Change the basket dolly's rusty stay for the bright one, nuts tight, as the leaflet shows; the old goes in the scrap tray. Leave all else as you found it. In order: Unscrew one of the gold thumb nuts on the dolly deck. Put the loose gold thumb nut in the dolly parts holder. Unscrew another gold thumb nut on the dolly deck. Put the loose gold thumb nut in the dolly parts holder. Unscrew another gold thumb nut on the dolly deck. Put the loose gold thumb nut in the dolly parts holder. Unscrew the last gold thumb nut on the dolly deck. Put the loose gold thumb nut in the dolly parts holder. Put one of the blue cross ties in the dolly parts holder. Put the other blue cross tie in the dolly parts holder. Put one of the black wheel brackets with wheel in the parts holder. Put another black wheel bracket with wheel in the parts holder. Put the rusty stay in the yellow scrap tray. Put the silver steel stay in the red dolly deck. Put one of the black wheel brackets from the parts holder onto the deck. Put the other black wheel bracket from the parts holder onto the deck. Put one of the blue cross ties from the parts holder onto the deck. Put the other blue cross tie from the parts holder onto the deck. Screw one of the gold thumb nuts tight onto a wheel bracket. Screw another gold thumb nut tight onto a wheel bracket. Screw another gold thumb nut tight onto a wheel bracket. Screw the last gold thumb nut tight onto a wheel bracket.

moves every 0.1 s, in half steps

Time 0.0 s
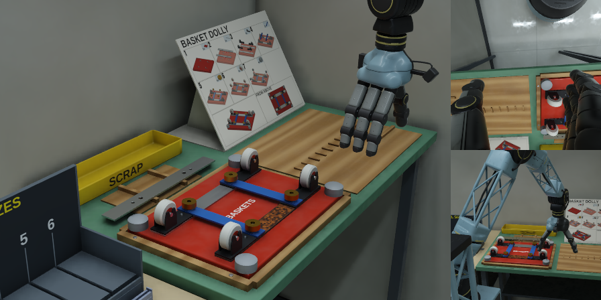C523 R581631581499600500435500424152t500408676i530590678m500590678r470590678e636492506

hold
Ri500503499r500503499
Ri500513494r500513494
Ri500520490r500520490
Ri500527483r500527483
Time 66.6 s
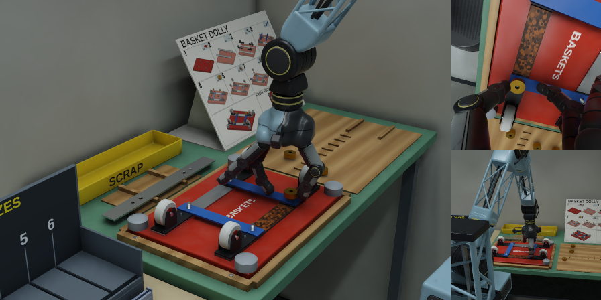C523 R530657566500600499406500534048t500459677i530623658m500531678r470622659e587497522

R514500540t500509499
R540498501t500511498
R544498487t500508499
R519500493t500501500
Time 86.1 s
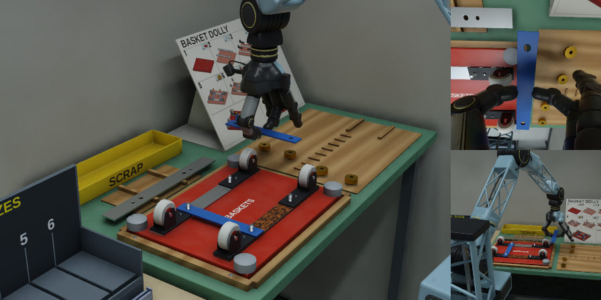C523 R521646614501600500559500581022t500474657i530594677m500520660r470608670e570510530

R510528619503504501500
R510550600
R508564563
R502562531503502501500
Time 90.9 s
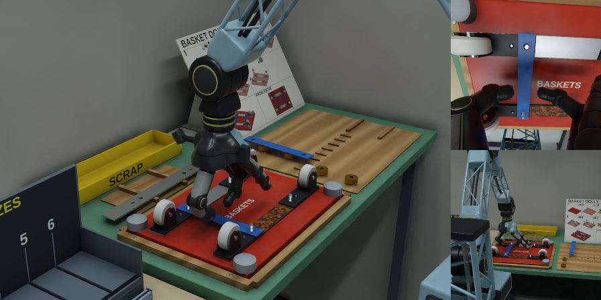C523 R497659542500600501556499583039t500468658i530623658m500530660r470625657e557500499

hold
hold
R500512500
R499524498
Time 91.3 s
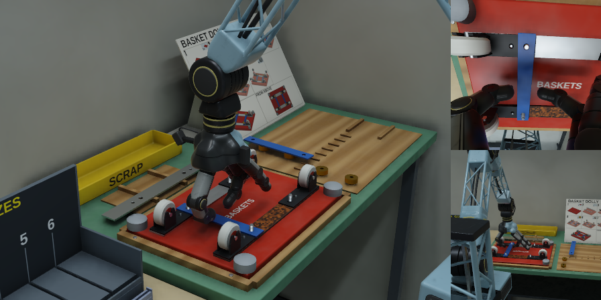C523 R497660542500600501556499583039t500468658i530623658m500530660r470625657e556500499

R499530498
R500528500
R500522500
R500516500
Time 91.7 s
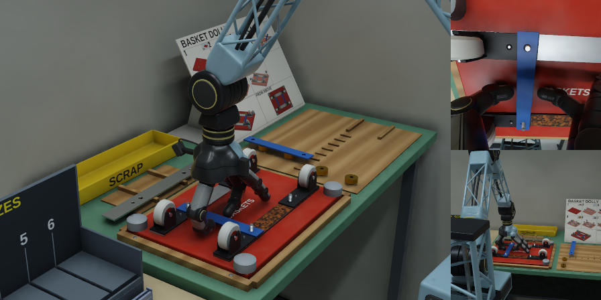C523 R496665541500600501556499583038t500468657i530623658m500530660r470625657e553503501

R500510500
Rt500503501m500497501
Rt500505501m500496501
Rm500496501
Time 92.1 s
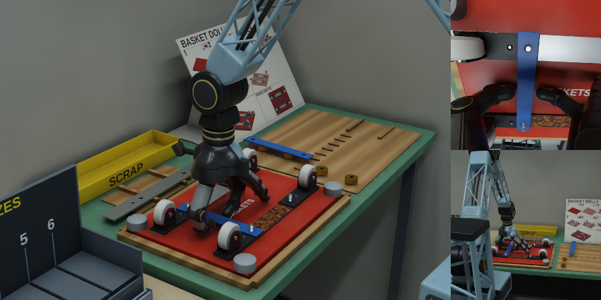C523 R496666541500600501556500583033t500470657i530623658m500527659r470625657e553503501

Rm500496501
Rt500502501m500496501
Rt500502501m500496501
Rt500503501m500496501
Rt500503501m500496501
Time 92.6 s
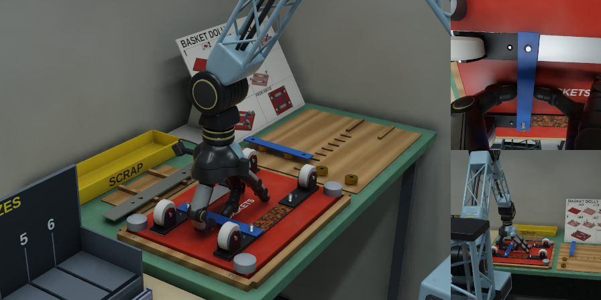C523 R496665541500600500556500583025t500473657i530623658m500522660r470625657e553503501

Rt500499501m500500501
R502508499t500501499i500500499m500497498r500498502
Rt500504498i500497503m500492496r500493506
Rt500506498i500493506m500489496r500493506
Ri500491507m500490496r500492506
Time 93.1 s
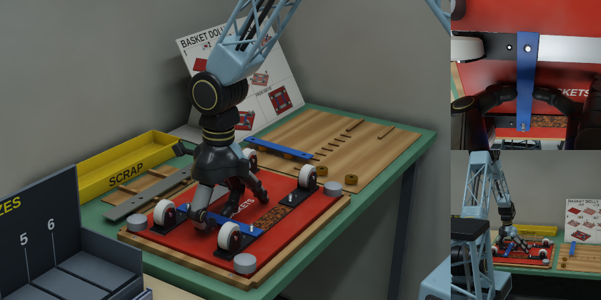C523 R496666542500600501556499583023t500474656i530621661m500520659r470621660e553504501

Rt500507499i500490508m500490497r500492506
R502502499i500490507m500490496r500492506
R501496497i500491507r500492506
R499490498t500507498i500491506m500489495r500492506
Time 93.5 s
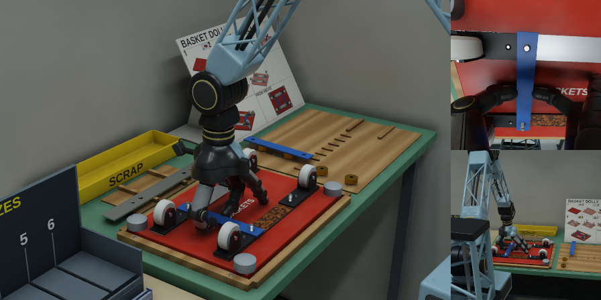C523 R497665542501600502556498583022t500474657i530617664m500520659r470617664e553503500

R499486498r500492505
R499488498i500494504r500492505
Rr500492505
R500498500r500492505
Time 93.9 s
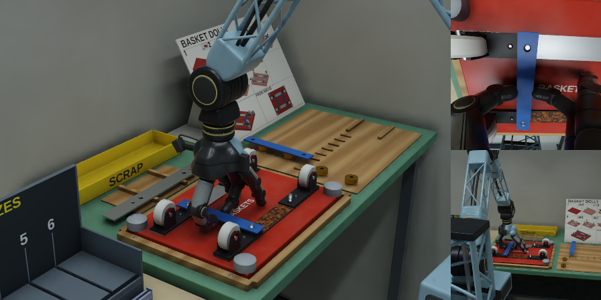C523 R497663541500600501556499583022t500474658i530606672m500520659r470606671e554502499

Rt500507497r500492505
hold
R500488500
R500466500r500497502
